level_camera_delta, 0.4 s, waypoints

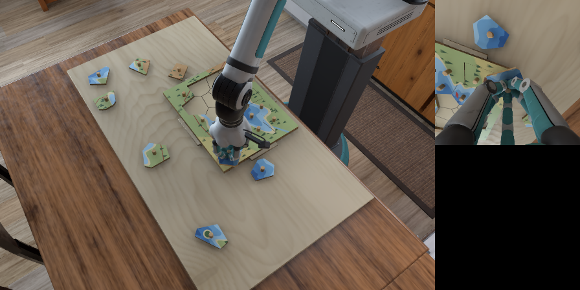R 23 819 495, 0 100 -1, -100 -1 -3, 8, tips 0 -10 148, 11 -3 147, 7 10 148, -7 11 148, -11 -3 148. Base. Camera 907, -1 85 53, 100 1 0

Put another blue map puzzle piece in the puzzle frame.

R512494598502444500492t500510495i490503494m492489493r507489493l512504493 B500500500
